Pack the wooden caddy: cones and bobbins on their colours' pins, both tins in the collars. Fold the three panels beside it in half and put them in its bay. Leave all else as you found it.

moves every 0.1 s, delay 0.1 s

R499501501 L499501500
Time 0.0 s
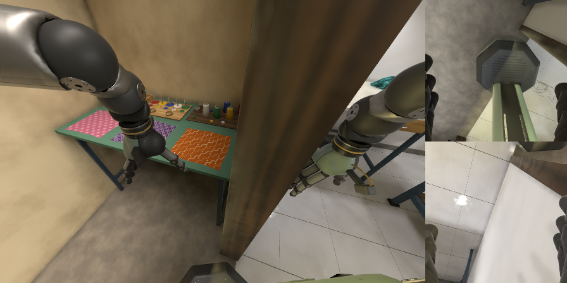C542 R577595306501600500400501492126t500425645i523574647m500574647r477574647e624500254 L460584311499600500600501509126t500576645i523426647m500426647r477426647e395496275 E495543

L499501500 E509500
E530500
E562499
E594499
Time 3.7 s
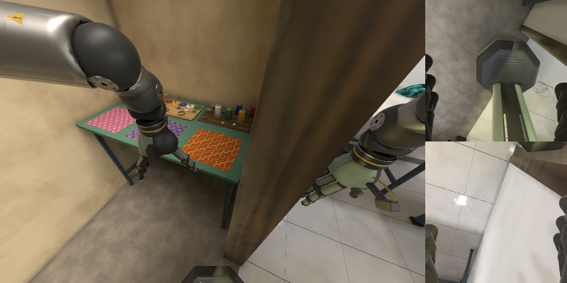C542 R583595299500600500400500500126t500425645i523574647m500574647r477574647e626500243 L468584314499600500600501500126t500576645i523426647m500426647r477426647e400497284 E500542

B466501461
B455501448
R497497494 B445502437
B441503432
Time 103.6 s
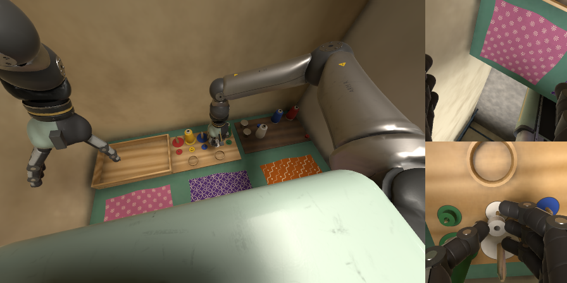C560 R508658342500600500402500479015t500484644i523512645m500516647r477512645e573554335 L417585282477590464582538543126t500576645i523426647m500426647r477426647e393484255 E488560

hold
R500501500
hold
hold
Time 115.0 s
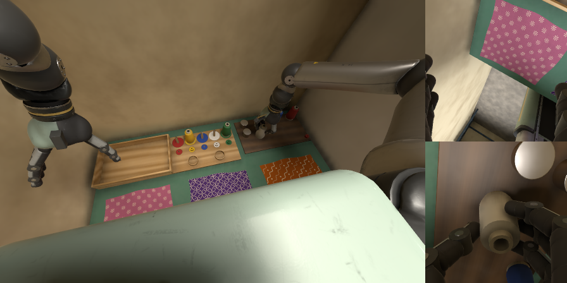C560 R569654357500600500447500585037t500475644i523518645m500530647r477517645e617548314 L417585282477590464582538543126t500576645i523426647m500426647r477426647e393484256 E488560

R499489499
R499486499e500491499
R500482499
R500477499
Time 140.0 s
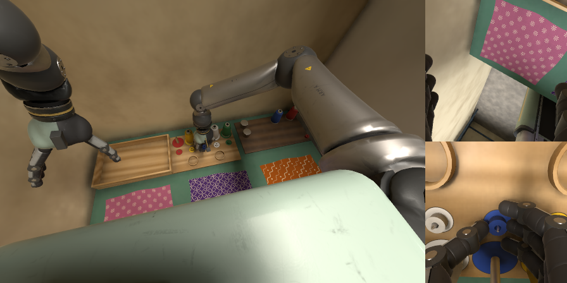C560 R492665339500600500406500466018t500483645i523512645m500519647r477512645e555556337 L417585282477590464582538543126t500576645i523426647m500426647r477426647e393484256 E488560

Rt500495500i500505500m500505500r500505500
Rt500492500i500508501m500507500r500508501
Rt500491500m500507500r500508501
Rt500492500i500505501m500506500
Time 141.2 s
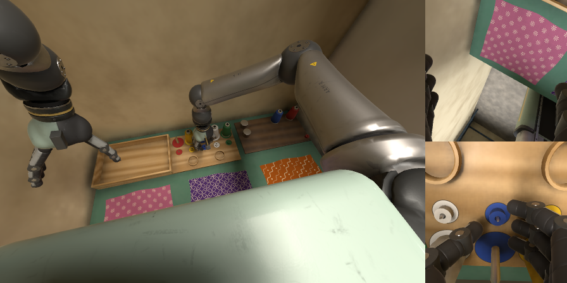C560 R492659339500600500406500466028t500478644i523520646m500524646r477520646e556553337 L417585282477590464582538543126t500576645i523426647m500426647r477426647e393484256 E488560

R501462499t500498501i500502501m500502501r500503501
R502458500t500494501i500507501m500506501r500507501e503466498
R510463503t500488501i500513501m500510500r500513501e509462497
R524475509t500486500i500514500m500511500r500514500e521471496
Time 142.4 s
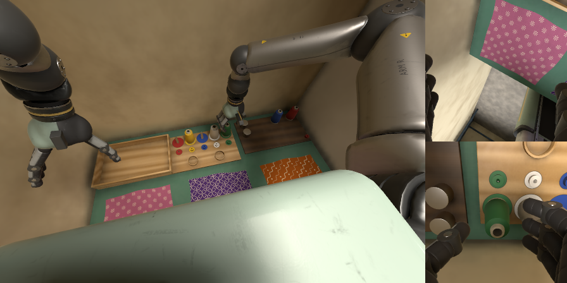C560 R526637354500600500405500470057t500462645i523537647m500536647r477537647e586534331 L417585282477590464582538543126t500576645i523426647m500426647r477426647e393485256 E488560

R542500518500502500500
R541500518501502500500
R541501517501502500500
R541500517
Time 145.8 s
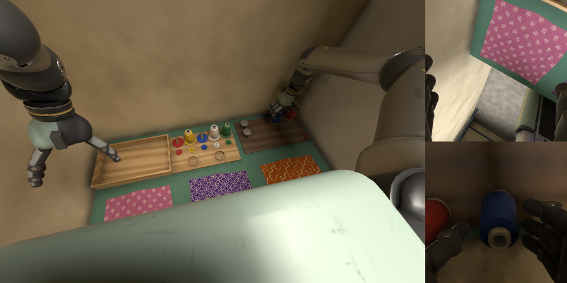C560 R596653384501600500402501479057t500462645i523537647m500536647r477537647e610548320 L417585282477590464582538543126t500576645i523426647m500426647r477426647e393484256 E488560

hold
hold
Rt500502500i500498500m500498500r500498500
Rt500505500i500495500m500495500r500495500
Rt500509500i500491500m500491500r500491500
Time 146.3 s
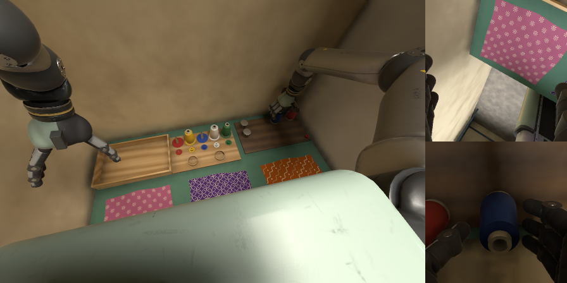C560 R596654384501600500402501479055t500462645i523536647m500536647r477536647e610548320 L417585282477590464582538543126t500576645i523426647m500426647r477426647e393484256 E488560

Rt500511500i500489500m500489500r500489500
Rt500512500i500489500m500493500r500489500
Rt500504499i500498499m500497499r500498499
Rt500508498i500498499m500494498r500498499
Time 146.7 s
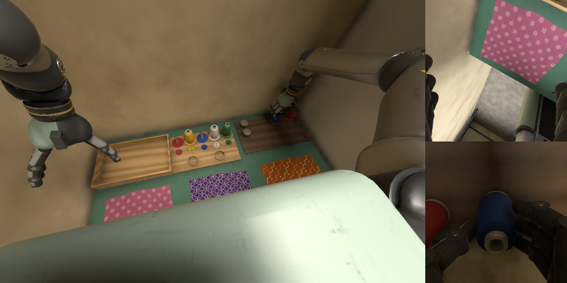C560 R596654384501600500402501479039t500472645i523524647m500529647r477524647e610548320 L417585282477590464582538543126t500576645i523426647m500426647r477426647e393484256 E488560

Rt500513495i500497498m500490497r500496498
Rt500513496i500495499
Rt500514496i500494499m500486497r500494499
Rm500484497
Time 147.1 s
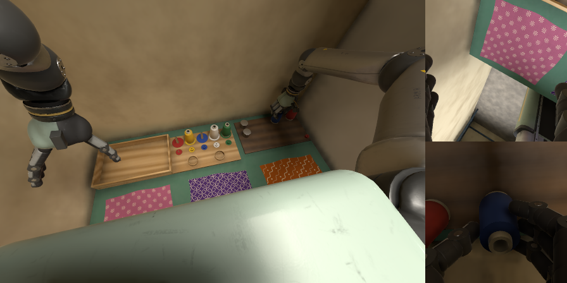C560 R596654384501600500402501479038t500475644i523521645m500530647r477521645e610548320 L417585282477590464582538543126t500576645i523426647m500426647r477426647e393484256 E488560

Ri500497500r500496500
Rt500512497i500498500m500481496r500496499
Ri500498500
hold
Rt500514496
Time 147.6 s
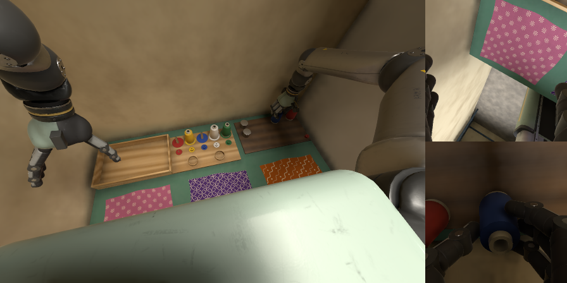C560 R596654384501600500402501479037t500475644i523518645m500530647r477518645e610548320 L417585282477590464582538543126t500576645i523426647m500426647r477426647e393484256 E488560

R500498499
R500495499
R499490499
R499487498
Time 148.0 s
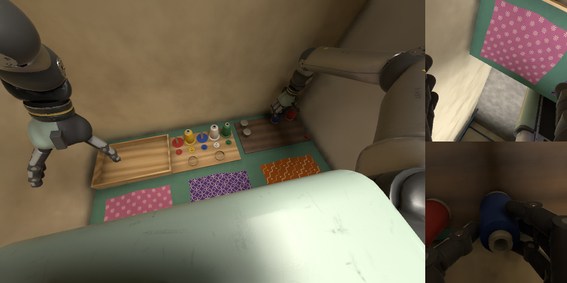C560 R596653384501600500402501479037t500475644i523518645m500530647r477518645e610548319 L417585282477590464582538543126t500576645i523426647m500426647r477426647e393484256 E488560

R499482498
R497478498
R492475496501501501500
R485475493500502501500
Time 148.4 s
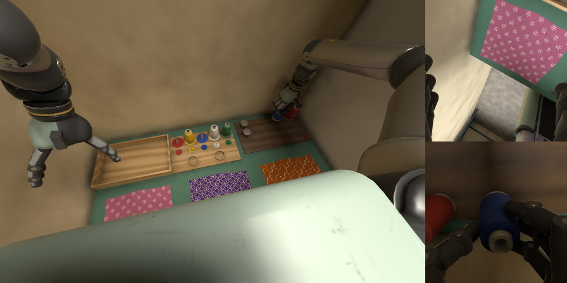C560 R596645384501600500402501479037t500475644i523518645m500530647r477518645e612544318 L417585282477590464582538543126t500576645i523426647m500426647r477426647e393484256 E488560

R477479489500504500500
R469484486500507500500
R465487484500507500500
R464488483499507500500e495492503
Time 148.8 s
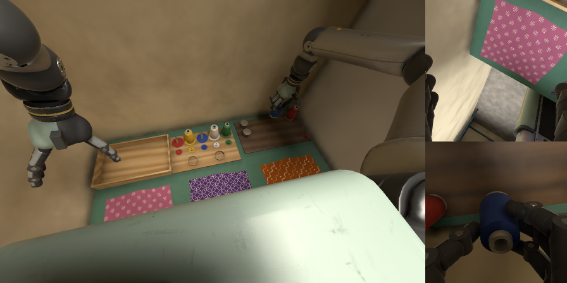C560 R586636380500600501401500485037t500475644i523518645m500530647r477518645e614541316 L417585282477590464582538543126t500576645i523426647m500426647r477426647e393484256 E488560

R464489483499507500500e492489505
R465489484500506500500e491486505
R464490484500506501500e491488505
R463490484500507501500e488490507
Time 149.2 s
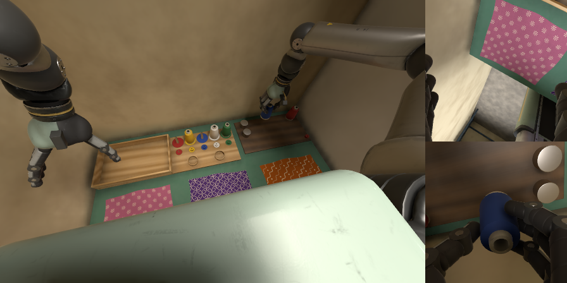C560 R571631373501600501400501495037t500475644i523518645m500530647r477518645e612536317 L417585282477590464582538543126t500576645i523426647m500426647r477426647e393484256 E488560

R462491485500507500500i500498499m500481495e485490509
R463493487499507500500e483490510
R465495488499511501500e482492510
R467497490500515501500e484495509
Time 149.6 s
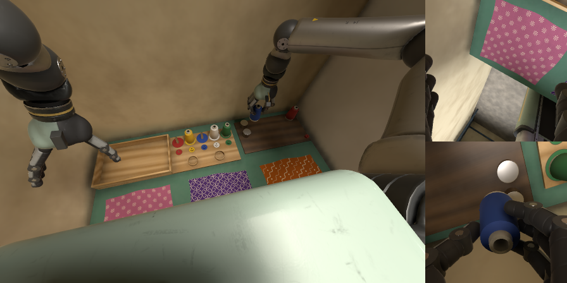C560 R554627367501600501400501506037t500475644i523517645m500530647r477518645e606532321 L417585282477590464582538543126t500576645i523426647m500426647r477426647e393485256 E488560

R466499490500517501500e480497511
R465500490500517500500e477492511
R464500491500517500500e475493511
R463500491500517501500e474497511
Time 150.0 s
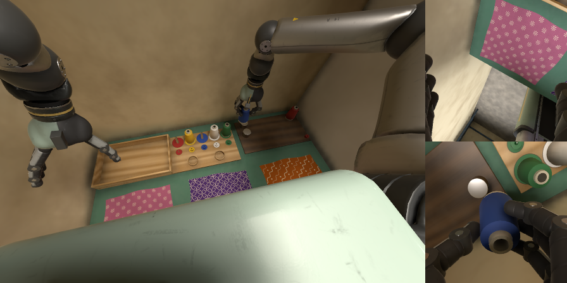C560 R540626363500600501405500530037t500475644i523517645m500530647r477518645e597530325 L417585282477590464582538543126t500576645i523426647m500426647r477426647e393485256 E488560

R463501491499517501500
R464500491499516501500
R462500490500517501500e469495509
R463500491500517500500e467491507
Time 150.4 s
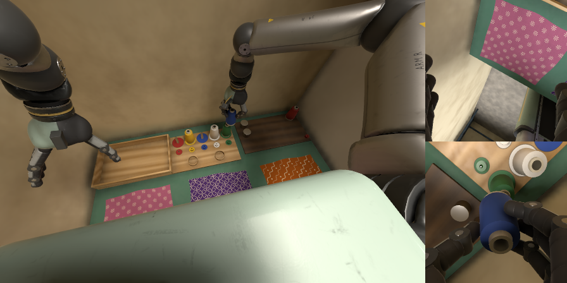C560 R523626359500600500415500553037t500475644i523517645m500530647r477518645e586529330 L417585282477590464582538543126t500576645i523426647m500426647r477426647e393484256 E488560

R463500491500517500500e467497507
R463501491500517501500e468504507
R464500491500516501500e469505506
R466500492500516501500e470504504
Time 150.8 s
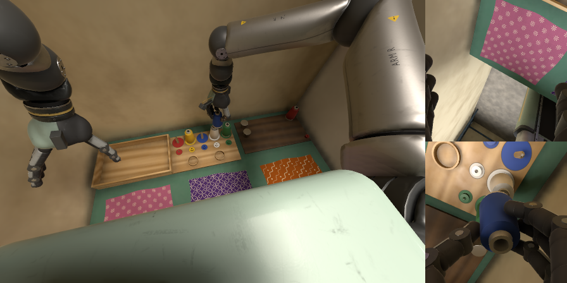C560 R507626356500600500432500573037t500475644i523517645m500530647r477518645e572528333 L417585282477590464582538543126t500576645i523426647m500426647r477426647e393484256 E488560

R472501493500515500500
R478502494500513500500
R482506495500508500500
R485512496500503501500
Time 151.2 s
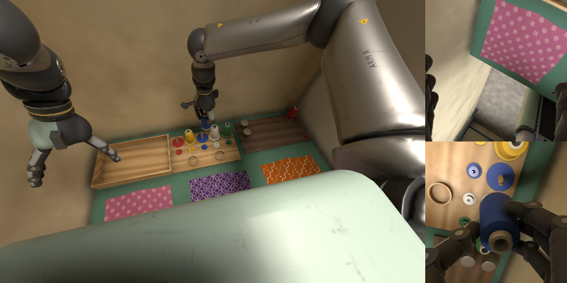C560 R494626353500600500450500587037t500475644i523517645m500530647r477518645e560530335 L417585282477590464582538543126t500576645i523426647m500426647r477426647e393484256 E488560

R490514498
R495513499
R499510500501500500500
R500507500
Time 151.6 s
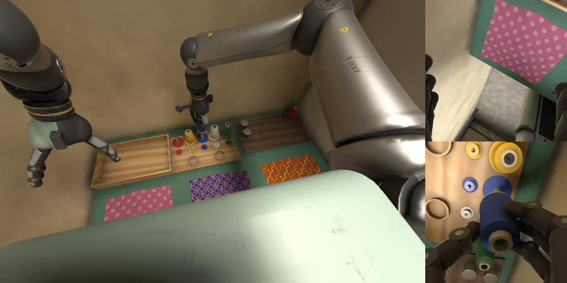C560 R489632352500600500453500588037t500475644i523517645m500530647r477518645e556534335 L417585282477590464582538543126t500576645i523426647m500426647r477426647e393484255 E488560

R500503499
R500501499500500500500
hold
hold
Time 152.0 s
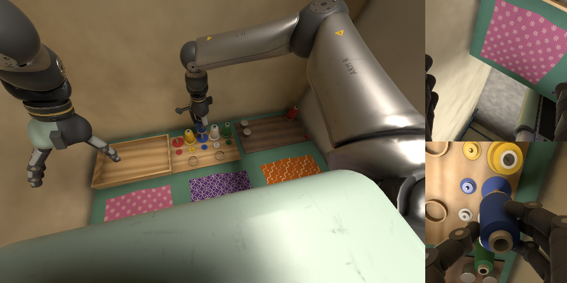C560 R489633353500600501453499588037t500475644i523517645m500530647r477518645e555535336 L417585282477590464582538543126t500576645i523426647m500426647r477426647e393484256 E488560

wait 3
R502501499t500513496i500499500m500480494
hold
hold
R500500499
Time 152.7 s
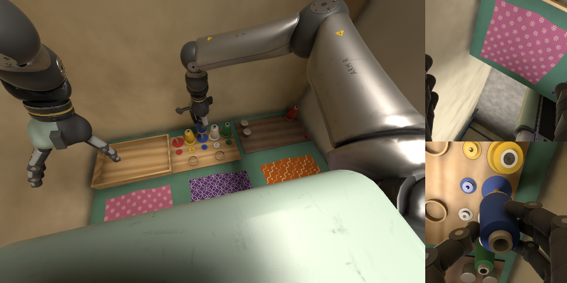C560 R489634353500600501453499588037t500475644i523517645m500530647r477518645e555535336 L417585282477590464582538543126t500576645i523426647m500426647r477426647e393484256 E488560

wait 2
R501501498501500502500
R501503497502500502500
R501504498
R501504499
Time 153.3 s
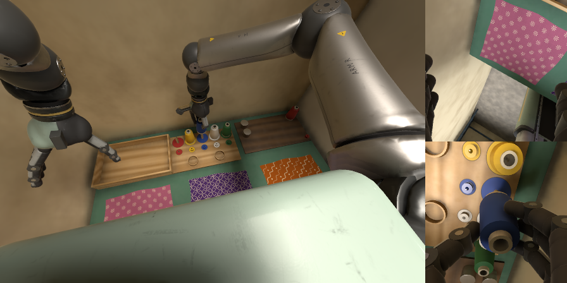C560 R489634352498600502453497588037t500475644i523517645m500530647r477518645e557535336 L417585282477590464582538543126t500576645i523426647m500426647r477426647e393484255 E488560

R501505499
R501506499
R501506499
R501506499
